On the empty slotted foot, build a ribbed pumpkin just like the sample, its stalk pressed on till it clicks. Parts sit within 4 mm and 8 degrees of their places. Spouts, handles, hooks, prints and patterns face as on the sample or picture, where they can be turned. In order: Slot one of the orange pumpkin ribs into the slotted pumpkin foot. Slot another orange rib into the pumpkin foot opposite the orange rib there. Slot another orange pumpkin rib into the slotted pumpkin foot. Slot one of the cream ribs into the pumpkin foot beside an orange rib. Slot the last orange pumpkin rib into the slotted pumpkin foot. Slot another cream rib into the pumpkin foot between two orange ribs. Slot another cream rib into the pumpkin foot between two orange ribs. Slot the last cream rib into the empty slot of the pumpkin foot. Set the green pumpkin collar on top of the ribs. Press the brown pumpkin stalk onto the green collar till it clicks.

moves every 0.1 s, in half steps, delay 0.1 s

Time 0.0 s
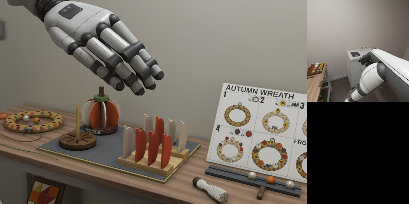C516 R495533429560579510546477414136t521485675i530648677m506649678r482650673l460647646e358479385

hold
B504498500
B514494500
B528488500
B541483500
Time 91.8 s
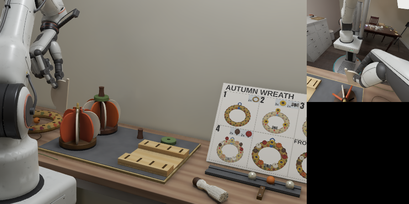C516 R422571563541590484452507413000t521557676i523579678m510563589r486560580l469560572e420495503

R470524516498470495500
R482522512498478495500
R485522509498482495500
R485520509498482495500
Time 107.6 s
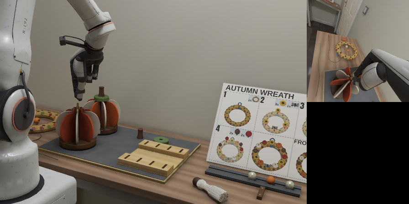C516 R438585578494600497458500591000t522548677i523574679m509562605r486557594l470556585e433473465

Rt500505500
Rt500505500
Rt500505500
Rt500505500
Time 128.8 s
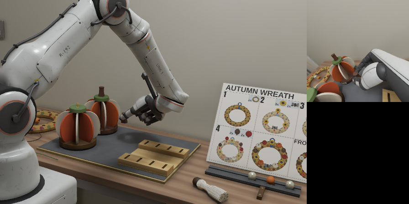C516 R479605591421556526533503594003t521550676i524586678m509561595r486558584l470558576e472500489

R421440472501482503500
R416446472502484501500t501514496i502487496m500502497r500502498l500501498
R412448473501484498500
R412450473501486498500
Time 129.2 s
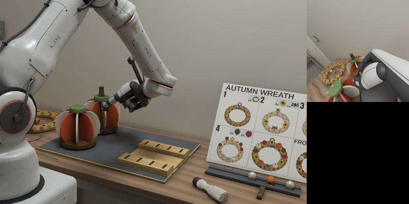C516 R462592585418555516521502598003t520550676i522586678m510563590r486559581l469559573e462489483

R418456473503486499500r499502499
R427464477503486499500
R445476482503488499500
R462490487
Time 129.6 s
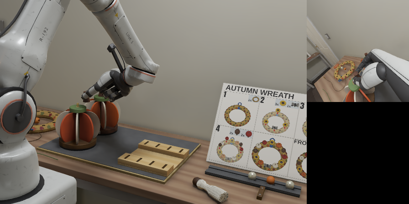C516 R445583579418557510512501599004t520550676i522586678m509564589r485561580l469559572e452481477

R481498492500496500500
hold
hold
hold
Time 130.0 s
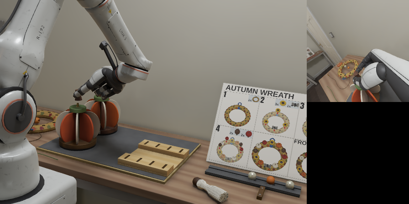C516 R439582577419558507509500600004t520550676i522586678m509564589r485561579l469560572e450480476

Rt500514496
hold
hold
hold
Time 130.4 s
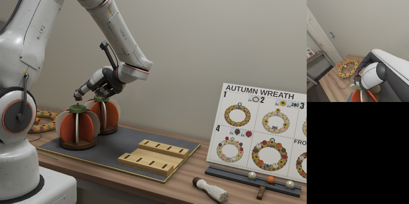C516 R440582577418558507508500600004t518550676i522586678m509564589r485561579l469560572e450480476

R499504493
R499510491
R498512495
R497508501
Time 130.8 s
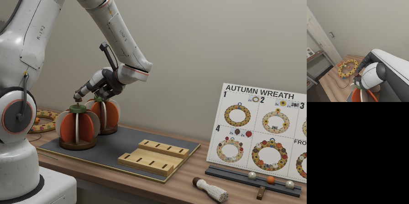C516 R439583576418558507508500600003t518550676i522586678m509564589r485561579l469560572e450480476

R495506502
R497506503
R497506501
R497504501
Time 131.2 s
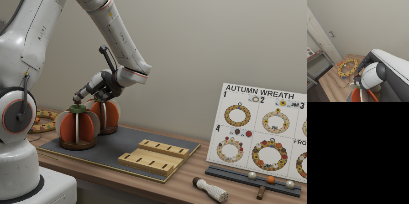C516 R439585577418557507508500600003t518550676i522586678m509564589r485561579l469560572e450481477

R498508499
R501512498
R502510496
R502506496
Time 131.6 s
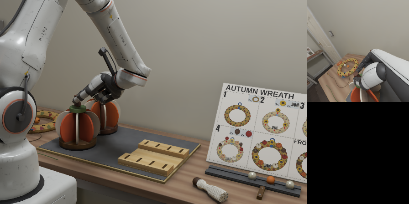C516 R439588577418557507508500600004t518550676i522586678m509564589r485561579l469560572e451482479

hold
hold
hold
Rt502521492i504479492m500500501
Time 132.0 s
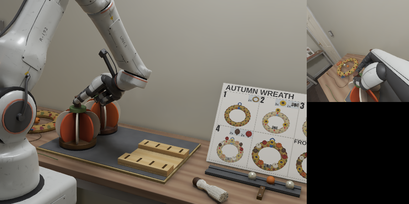C516 R439588577418557507508500600004t519550676i522586678m509564589r485561579l469560572e452482479

Rt503528489i505472489
R499502497t503529489
R496502498t502529489i504471489m500500499
R496504498
R496508498
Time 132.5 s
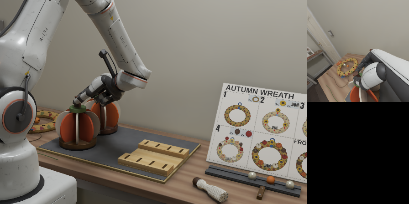C516 R439589577418557507509500600002t519551676i524586678m509564590r485561579l469560572e452482479

R494512498
R492514499
R492516499
hold
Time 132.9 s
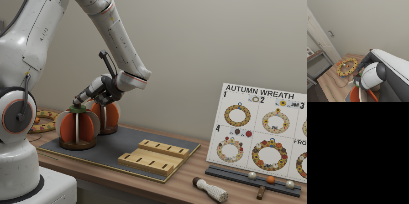C516 R439589577418557507509500600002t520551676i524585678m509564589r485561579l469560572e452482479

hold
hold
R501502498
R505498498
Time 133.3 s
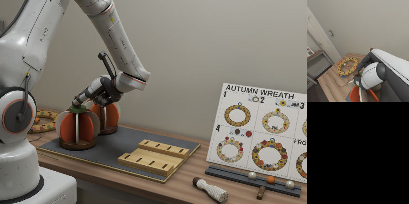C516 R438590577418557507508500600001t520551676i525584678m509563589r485561579l469560572e452483480

R505492498
R505486498
R503486497
R503488499
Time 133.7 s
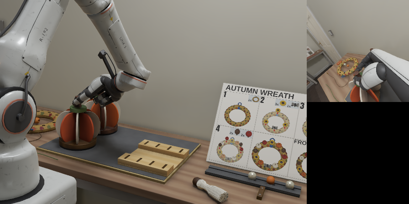C516 R438589577418557506508501600001t518552675i524584678m509563589r485561579l469560572e451482479

R503490499
Rt505517494i501485494m500501500
Rt506518493i502484493
Rt506520492i502482492
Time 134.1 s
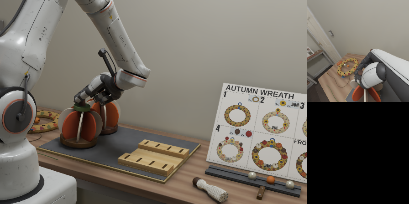C516 R438588577418558506508501600000t518561673i525575675m509564589r485561579l469560572e451482479

Rt506521491i503480491
hold
hold
R501498498t503511496i502490496
Rt500499500i500499500
